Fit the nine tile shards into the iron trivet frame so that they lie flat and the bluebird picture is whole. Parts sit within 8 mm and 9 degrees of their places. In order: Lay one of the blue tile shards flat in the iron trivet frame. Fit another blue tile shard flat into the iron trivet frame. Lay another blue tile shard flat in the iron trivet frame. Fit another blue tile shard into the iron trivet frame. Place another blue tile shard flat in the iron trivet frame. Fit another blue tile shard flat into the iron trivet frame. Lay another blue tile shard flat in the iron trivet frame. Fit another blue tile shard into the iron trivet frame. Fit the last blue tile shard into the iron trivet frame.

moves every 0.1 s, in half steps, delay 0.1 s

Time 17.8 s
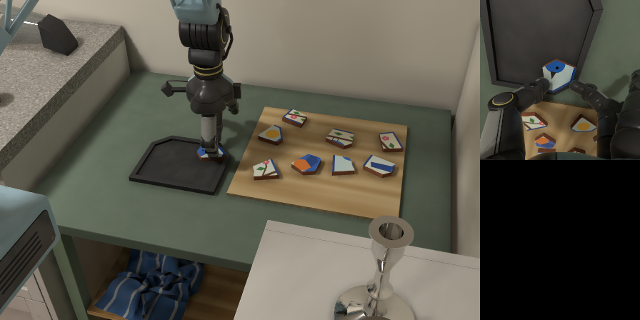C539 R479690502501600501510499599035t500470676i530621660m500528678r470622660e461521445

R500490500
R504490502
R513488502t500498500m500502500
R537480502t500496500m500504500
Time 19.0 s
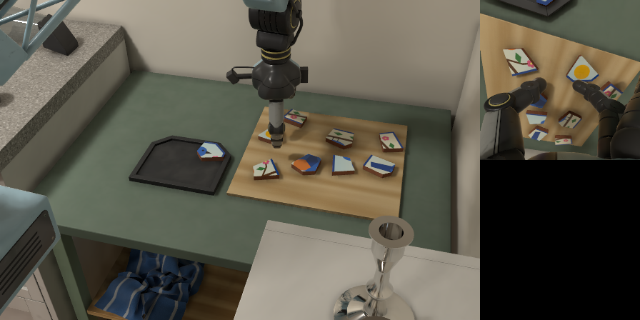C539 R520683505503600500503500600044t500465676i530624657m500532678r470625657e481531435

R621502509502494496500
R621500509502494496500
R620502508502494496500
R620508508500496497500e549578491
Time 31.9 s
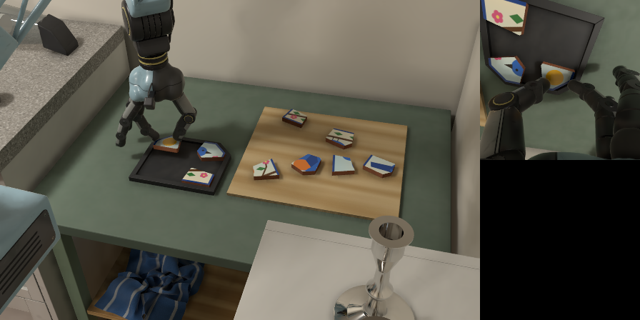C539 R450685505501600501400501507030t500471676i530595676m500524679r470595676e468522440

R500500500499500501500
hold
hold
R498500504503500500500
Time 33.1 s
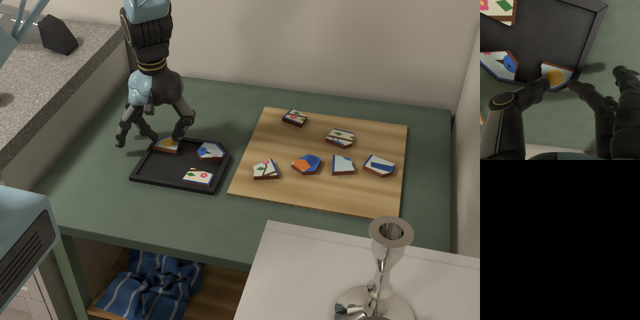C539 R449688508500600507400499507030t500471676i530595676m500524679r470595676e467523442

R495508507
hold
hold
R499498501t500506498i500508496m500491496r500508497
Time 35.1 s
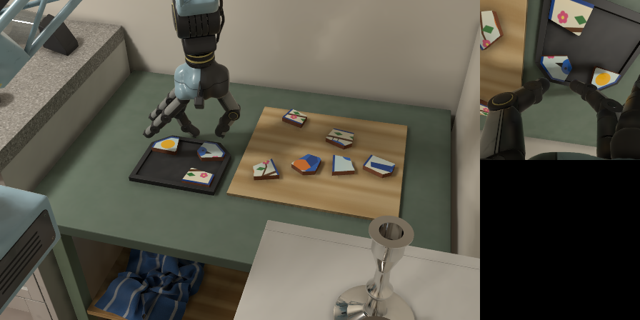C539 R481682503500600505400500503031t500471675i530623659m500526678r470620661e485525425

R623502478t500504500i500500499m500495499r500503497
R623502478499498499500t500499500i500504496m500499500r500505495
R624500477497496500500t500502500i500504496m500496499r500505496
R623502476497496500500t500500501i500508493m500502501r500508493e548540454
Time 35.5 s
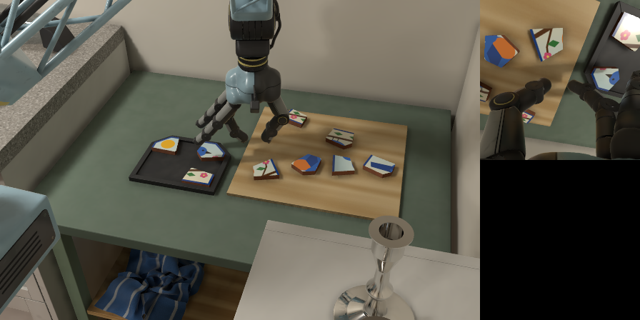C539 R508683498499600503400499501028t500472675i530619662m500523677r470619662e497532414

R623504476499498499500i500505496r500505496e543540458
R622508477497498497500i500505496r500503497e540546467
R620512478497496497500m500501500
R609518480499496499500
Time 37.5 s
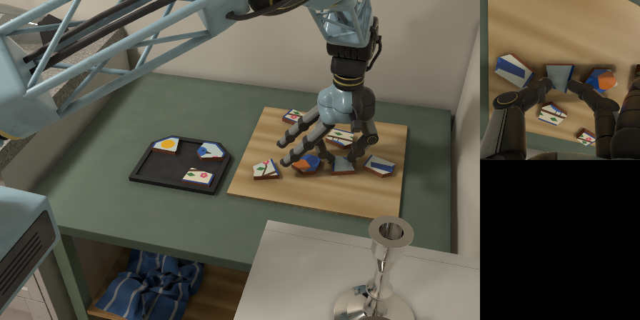C539 R548689490500600500400500497022t500476677i530621660m500522678r470625657e510551405

Rt500507499
Rt500507499m500501500
Rt500506500
Rt500502499m500497500r500499501
Rt500505498i500500499m500493498r500495505
Rt500508496i500496503m500488496r500493506
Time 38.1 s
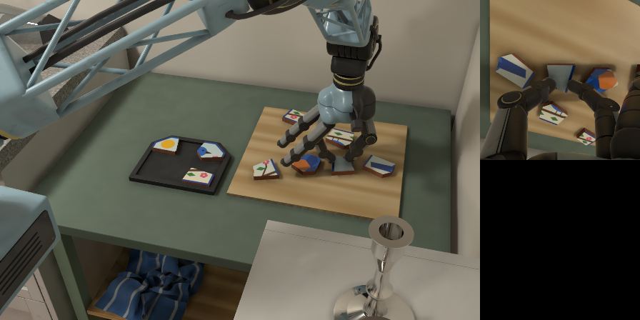C539 R548689490501600500400501497018t500481676i530621660m500522678r470624657e510550405

Ri500493506m500489496r500493506
Ri500494504r500492506
R497500500i500496503r500492506
R497494500i500496503r500492506
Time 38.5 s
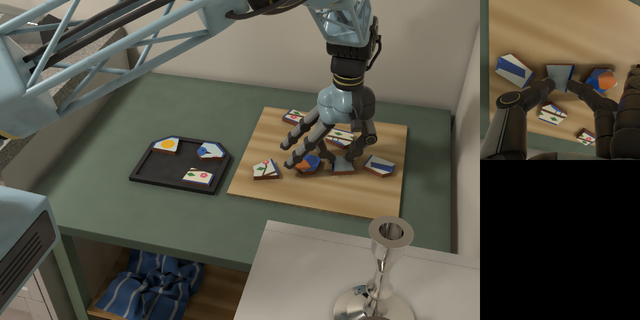C539 R548689490501600500400501497018t500480676i530612668m500521678r470615665e510550405

R493480501500504500500i500494504r500492505
R486468502500508500500t500507498i500497502m500491497r500492505
R461468508500522500500t500505498i500500499m500495498r500495503
R433476512500538500500t500504499i500503498m500496499
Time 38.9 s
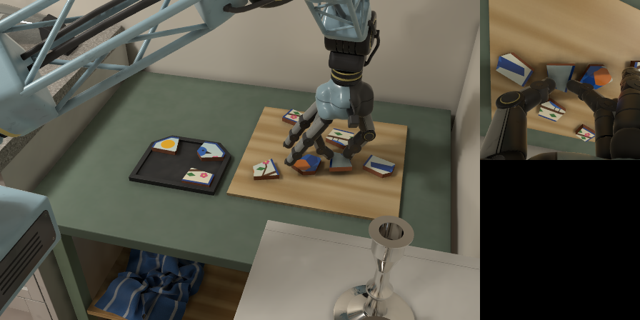C539 R546685490501600500400501502018t500480676i530607671m500521678r470605671e508545406

R406488517500554500500i500502499m500495498r500500499e460448533
R391494520500564500500t500505498i500498501m500494498
R384498521500568500500t500506498i500499500m500492497r500498500
R384498523500568500500m500491497r500495503
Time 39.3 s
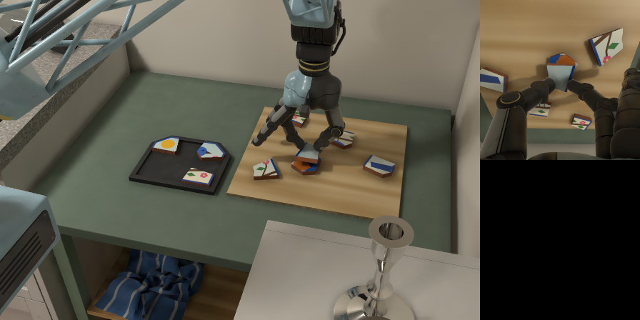C539 R525683494501600500409501542018t500481676i530607671m500522678r470604671e497533415

R383498522499568501500t500507497i500496502m500490496r500494504
R384498521499568501500t500508497i500492504m500489496r500494503
R384498521500568500500i500492505r500495502
R384500521500566500500i500493504
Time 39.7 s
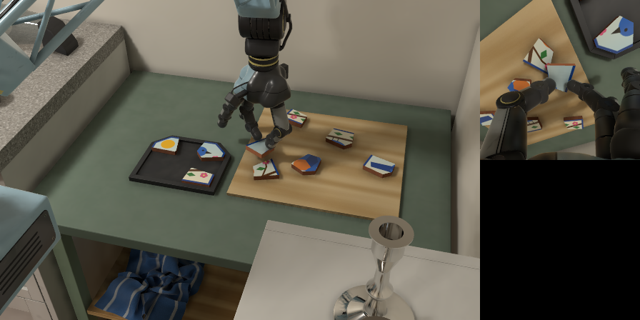C539 R500683498500600500442500581018t500481676i530602673m500522678r470597675e480523429

R384504521500566500500i500495502
R387506521500566500500
R396510518500560500500
R414510515500550500500i500498501
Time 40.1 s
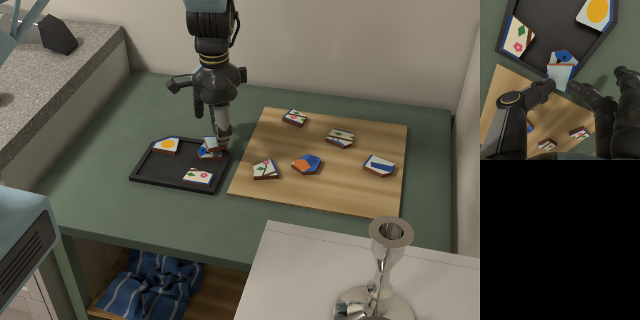C539 R476684503501600500487500599018t500481676i530596676m500522678r470595676e462518442

R444508510500534500500
R471504504499516501500
R490502501500506503500
Rt500507498m500490497r500499500
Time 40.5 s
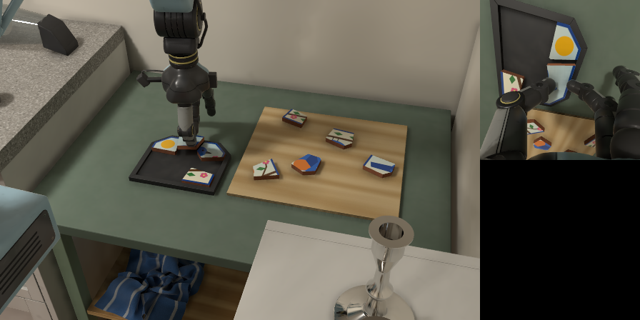C539 R466685505500600499509501600018t500481676i530594676m500522678r470595676e455518446

R500500500t500504498i500502499m500494498r500501500
Rt500503499i500506497m500495499r500506498
Ri500509496r500508496
Ri500509496m500495498r500508496
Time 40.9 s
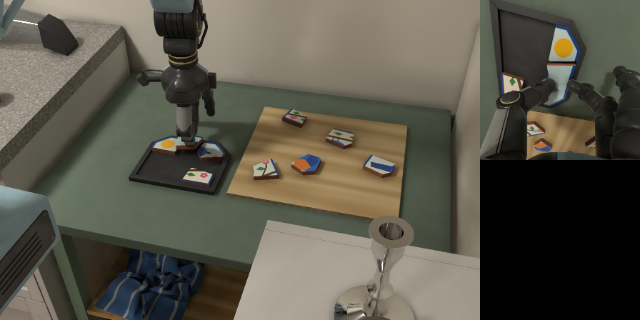C539 R465685505500600500509500600018t500481676i530598675m500522678r470599675e456518446

R500500500500500497500i500506497
R499502501500500494500i500503498r500504498
R497506503502498493500
R499510501
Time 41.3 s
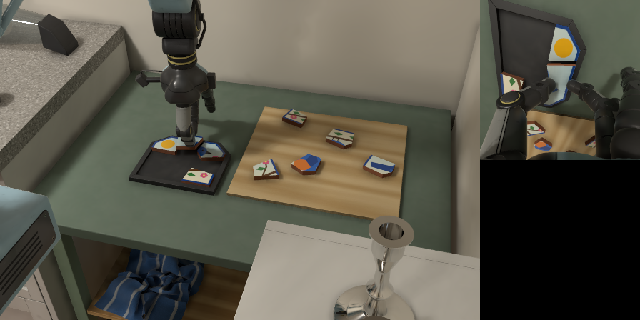C539 R465686505502600500509500600018t500481676i530605671m500522678r470605671e453517448

R500512500500500497500
R501514499i500501499r500501499
R500512503
R500508506
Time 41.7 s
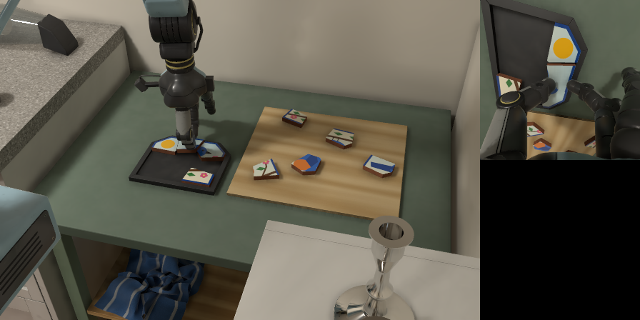C539 R465689505504600500509499600018t500481676i530606670m500522678r470606671e452519450

R500504506
R500502503
R501500501500502500500i500502499m500496499r500502499
Rt500499499i500509494m500498499r500509494
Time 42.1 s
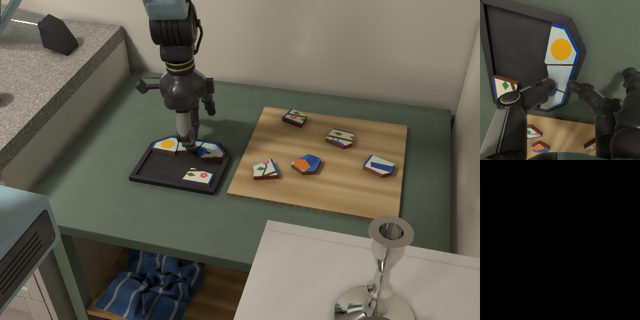C539 R465690506504600500509499600018t500481676i530607670m500522678r470607670e452520451

Rt500495500i500514490m500501500r500514490
Rt500494500i500514490m500502500r500514489
Ri500510492r500510492
hold
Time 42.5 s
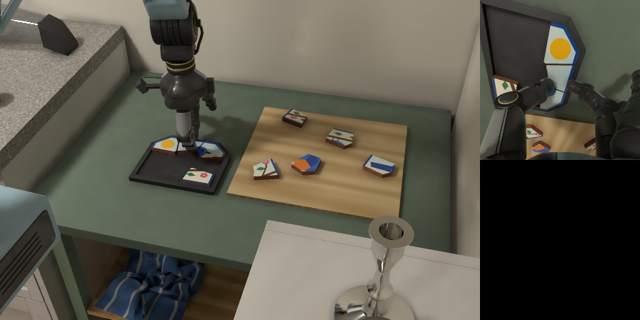C539 R466690506504600500509499600023t500476676i530622659m500523678r470621660e452520451

R500496500
R500492500i500503497
R501490501500498500500
R504490502e510496491
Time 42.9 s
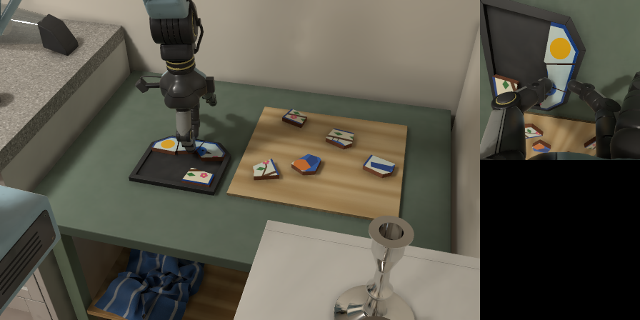C539 R466689506504600500509499600026t500475676i530621660m500523678r470625657e452519450

R519484510500490500500t500496500m500504500
R543476518500476500500t500494500m500506500
R568474531499462501500t500495500m500505500
R588482542499452501500i500504496
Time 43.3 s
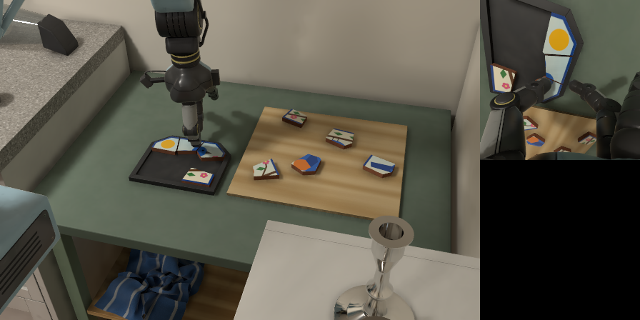C539 R472685509504600501497500600034t500471676i530622660m500527678r470625657e459520445

R602490548500446503500
R605496548500444503500
R606500550500444503500
R602502551499444501500
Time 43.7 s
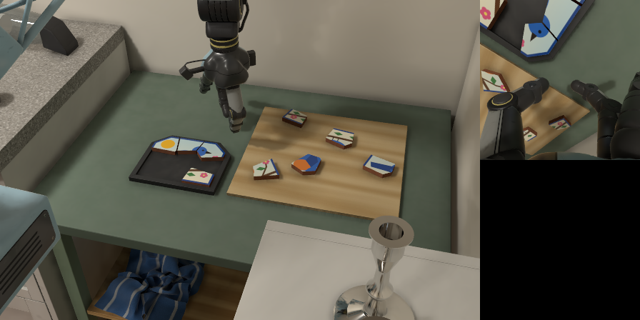C539 R493682519502600501458500591037t500469676i530622660m500529678r470625657e477532440

R604506550500442500500
R604510550500442500500
R598516546500446500500
R587518543500454500500
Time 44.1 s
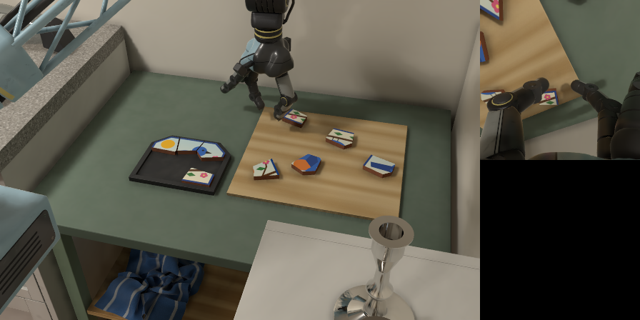C539 R515684530500600500424500565037t500469676i530622660m500529678r470625657e489550440

R563516532500466500500
R537510518501480499500
R515504508501490499500
hold
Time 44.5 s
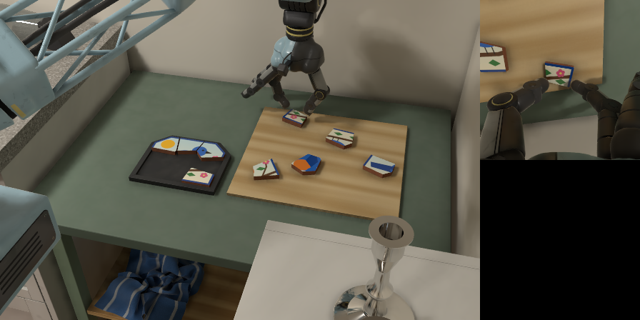C539 R527686535499600500411500546037t500469676i530622660m500529678r470625657e493560441

R501500501500500497500
hold
hold
R494506500
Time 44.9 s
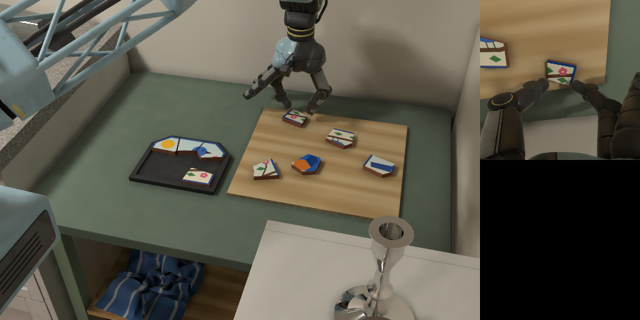C539 R527687536501600500411501545037t500469676i530622660m500529678r470625657e492560441

R490514498500502500500
R490516498
R496512498t500502500i500503497m500499500
Rt500505500m500495500
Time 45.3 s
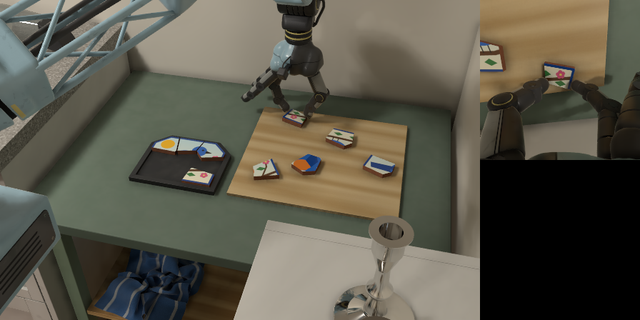C539 R526689535501600500411501546037t500469676i530622660m500529678r470625657e492561442

Rt500505500
Rt500505500m500495500
Rt500506500m500501500
Rt500506500
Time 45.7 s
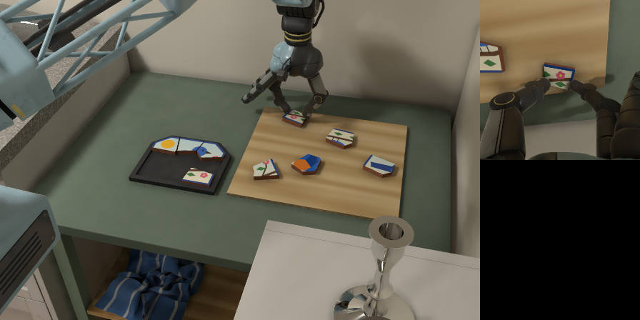C539 R526689535501600500411501546030t500472676i530621660m500526678r470625657e492560442

Rt500506500
R497504500501500501500t500506500
Rt500506500
Rt500503499m500497499
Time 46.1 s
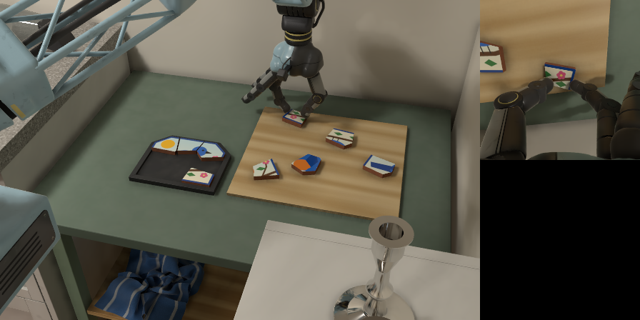C539 R526689535501600500411501546027t500477677i530621660m500527678r470625657e492560442

Rt500505498i500502498m500493498r500497503
Rt500508497i500498502m500489497r500493506
Rt500509497i500494505m500489497r500493506
R497500503i500493506r500492506
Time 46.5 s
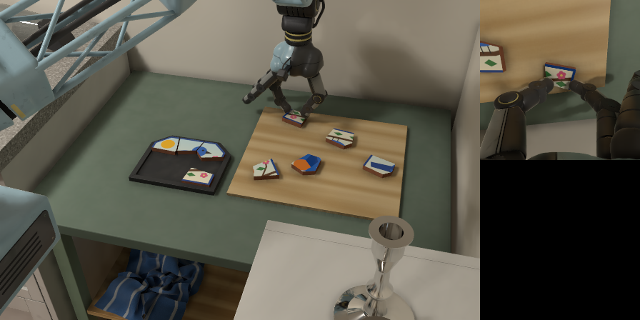C539 R526689535501600500411501546025t500477676i530618663m500526678r470619662e492560442

R496494501i500492506r500492506
R493480498i500494504r500492506e505488490
R488468492500498500500i500495503r500492505
R467470478500496500500i500496502r500492505
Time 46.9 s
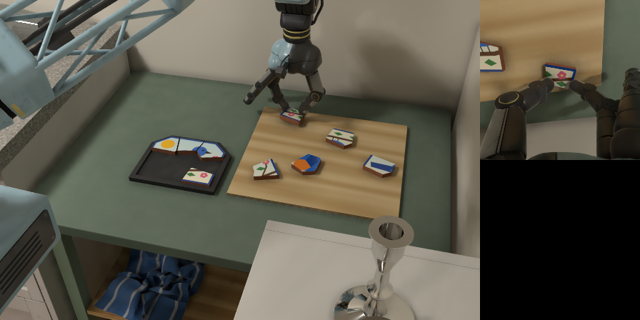C539 R524685535501600500411500546025t500478676i530609669m500526678r470610669e492557440

R435480464500492500500i500495503r500492505
R409486450500488500500i500494504r500492504
R393492440499486501500i500494503
R386498436500486503500
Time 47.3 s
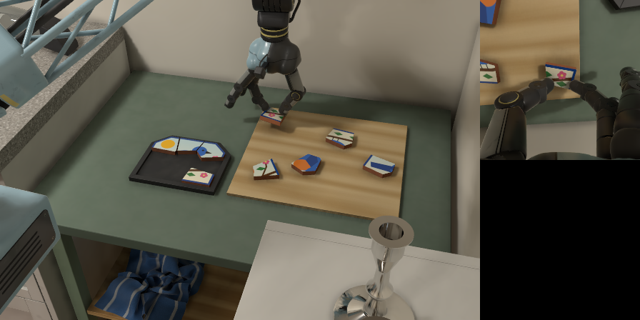C539 R507683525501600501408501539025t500478676i530602673m500526678r470599674e489542435

R385500434500486503500r500495502
R383500433499486501500i500497501e468440486
R382500434499486501500i500496502
R383500436499486501500i500495502
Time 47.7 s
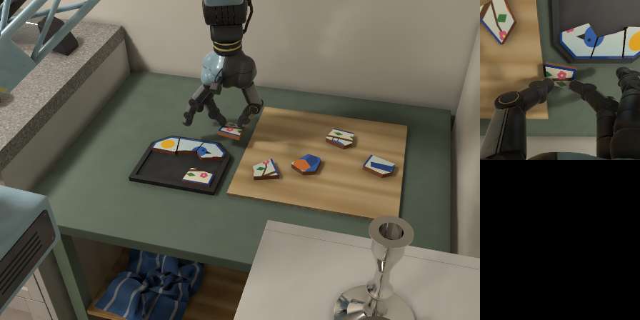C539 R482683511501600501404501529025t500478676i530598675m500526678r470595676e481528433

R385500434499486501500
R382502434497486503500
R386506436497486503500
R397510442499488501500
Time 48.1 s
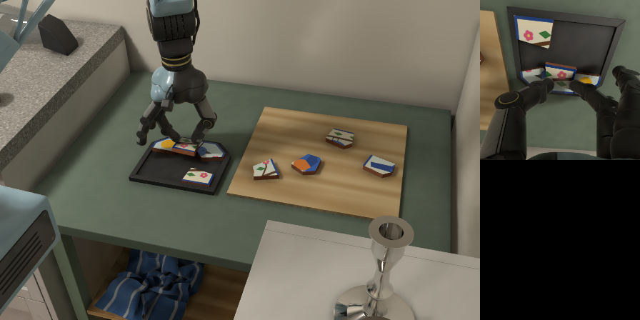C539 R458684496501600501402501519025t500478676i530594676m500526678r470595676e469517435

R413512451499490501500
R442508469499492501500
R471504483
R489502494
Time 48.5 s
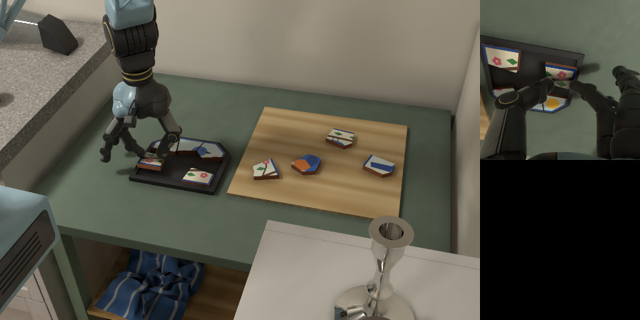C539 R444686489501600501401501514025t500478676i530594676m500526678r470595676e460514439

hold
hold
hold
R504502496503498500500
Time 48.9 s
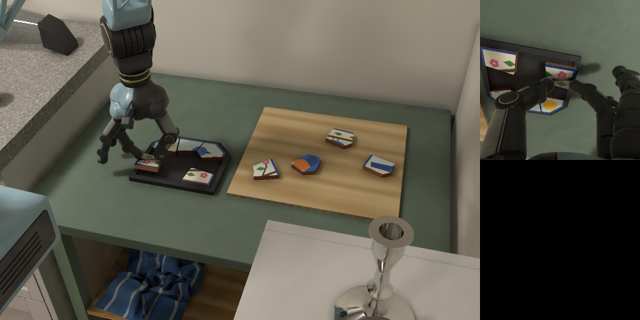C539 R444686489500600500401500514025t500478676i530594676m500526678r470595676e460514439

R509506492507498499500
R507508493507500499500
R503508497
R501510499
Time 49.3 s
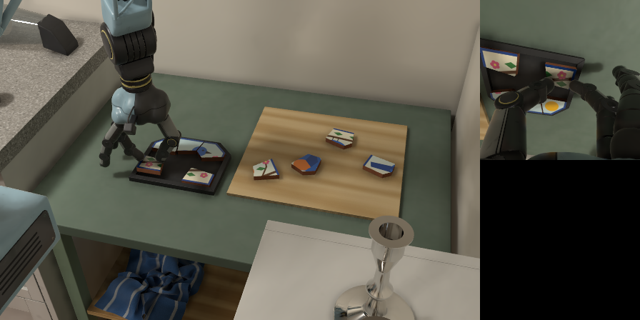C539 R445687488501600504401500513025t500478676i530594676m500526678r470595676e458513440

R500512497
R496510498
R492508497
hold
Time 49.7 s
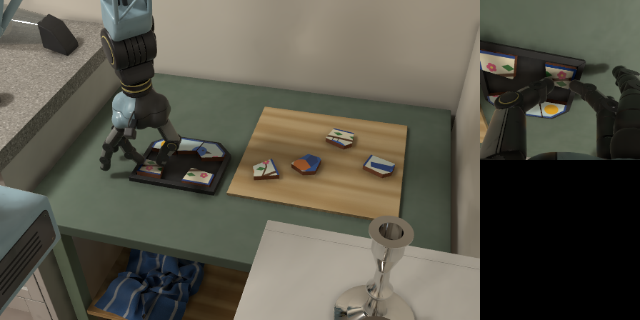C539 R444690488501600504401500513025t500478676i530594676m500526678r470595676e457514442

R497500497t500508497i500501500
Rt500504498i500508496m500491498r500508496
R499500499t500498499i500519489m500497499r500520489
Rt500493500i500522487m500501500r500522487
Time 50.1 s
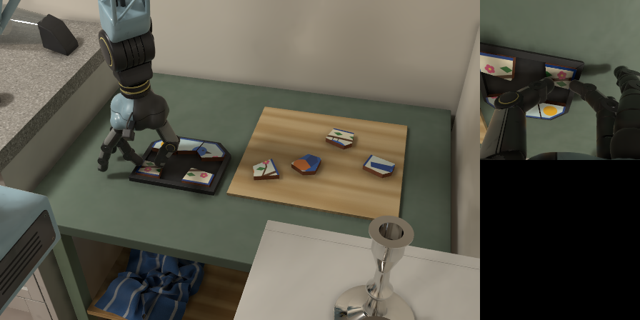C539 R444690487501600504401500513025t500477676i530603672m500526678r470604672e456514442

Rt500493500i500519487r500519487
Ri500513490r500513490
Ri500505495
Ri500505496r500503497
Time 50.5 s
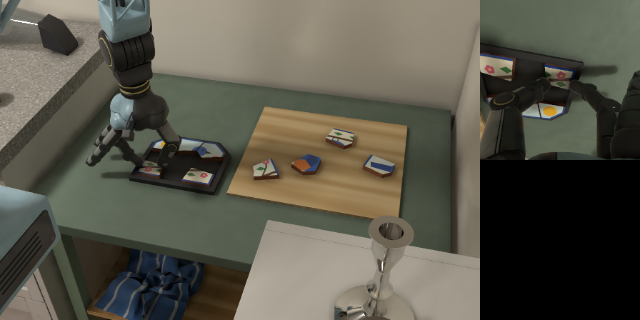C539 R444690487501600504401500513033t500471676i530622660m500527678r470624658e456514442

Ri500503497
R500496500r500502498
R500490500
R506488500501498501500
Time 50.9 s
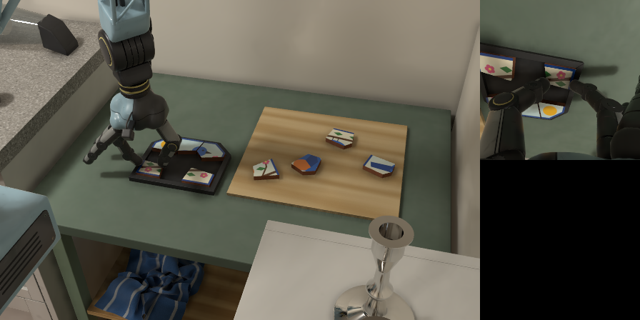C539 R444689487501600504401500513033t500470676i530625657m500527678r470622659e456513441

R516488499t500499500m500502500
R540482499500494500500
R565474501499490499500
R594476499497486500500e564502445
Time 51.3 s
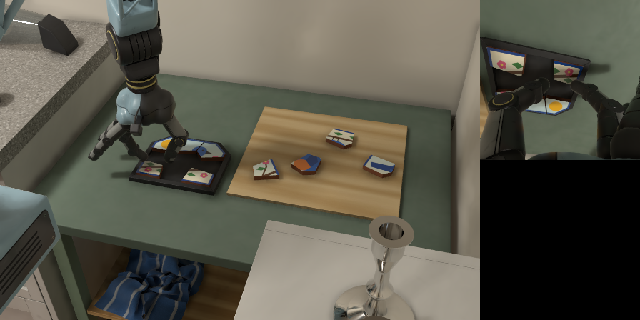C539 R452685487501600504400501509036t500470676i530625657m500529678r470623658e464512434

R612484499499484501500e561508451
R620494500499484501500e568520450
R625500498497482500500e578532449
R628508499497482500500
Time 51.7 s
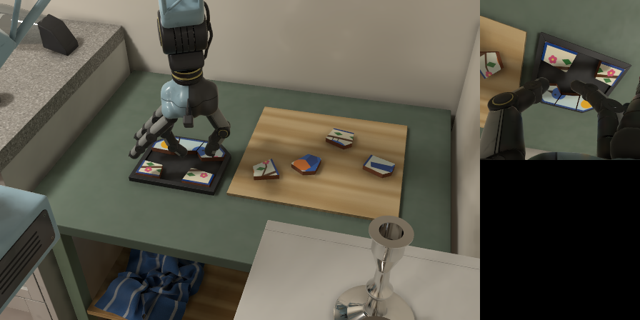C539 R477683487500600502400500496036t500470676i530625657m500529678r470623658e479517423

R626512500497482500500
R613516501497484500500
R599518500499486499500
R569514500499490499500
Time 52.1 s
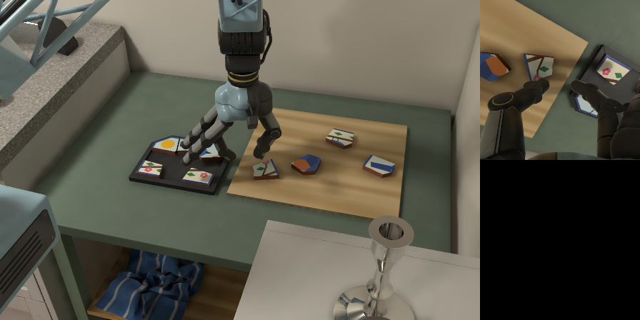C539 R501686487499600500401499483036t500470676i530625657m500529678r470623658e493527414

R537508499
R514502501500498497500
hold
hold
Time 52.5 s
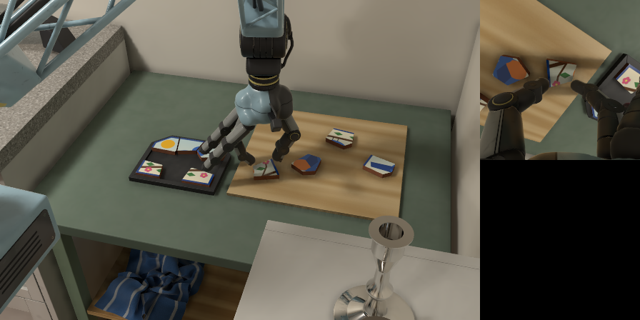C539 R506687487500600500402500481036t500469676i530625657m500529678r470623658e495529413

hold
R496504496500502500500
R495510491
R496512493501502499500
R497512497
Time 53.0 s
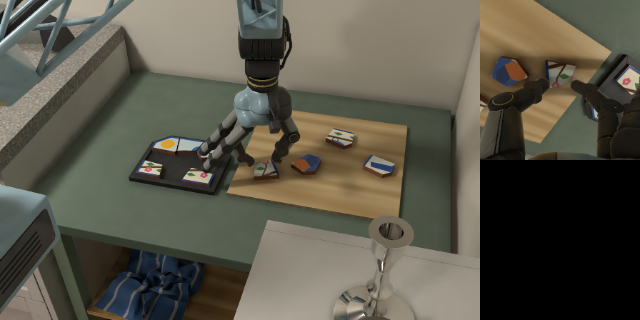C539 R506688486500600500402500482036t500469676i530625657m500529678r470623658e495529414

R497508500
Rt500502500m500498500r500502498
R500502500t500506500m500495500
hold
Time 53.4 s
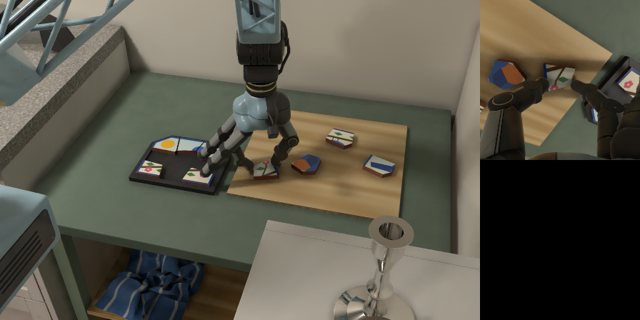C539 R506690485501600501402501482035t500470676i530625657m500528678r470623659e495529415

Rt500506500m500495500r500502498
Rt500507500m500500499
Rt500507499
Rt500507499m500501500
